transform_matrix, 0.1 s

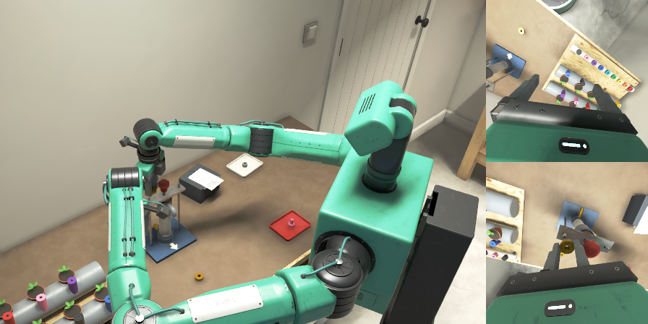R 710 -46 269, -1 -1 -100, 8 -100 1, 28. L 585 242 350, 0 0 -100, 0 100 0, 110. Base. Camera 14 989 1346, 28 -74 -61, -91 -41 7
right matrix: 0.997 0.080 -0.006 0.710 0.080 -0.997 -0.012 -0.046 -0.007 0.012 -1.000 0.269; gripper: 0.028
left matrix: -1.000 0.000 -0.002 0.585 0.000 1.000 -0.001 0.242 0.002 -0.001 -1.000 0.350; gripper: 0.110
base: 0.000 0.000 0.000

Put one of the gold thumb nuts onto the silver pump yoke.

right matrix: 0.997 0.080 -0.006 0.711 0.080 -0.997 -0.012 -0.045 -0.007 0.012 -1.000 0.267; gripper: 0.000
left matrix: -1.000 0.000 -0.001 0.585 0.000 1.000 0.000 0.242 0.001 0.000 -1.000 0.350
